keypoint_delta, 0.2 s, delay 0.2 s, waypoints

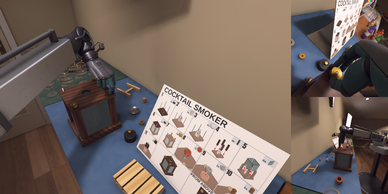R -167 375 613, 1 100 1, 76 0 -65, 21, tips 15 29 122, 24 64 123, 6 65 122, -8 29 64, -17 31 56. Base. Camera 1457, -1 56 83, 100 2 0

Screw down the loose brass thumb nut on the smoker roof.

R500500500501500494499500506t499500500i500500500m500501500r500500499l500500501 B500500500
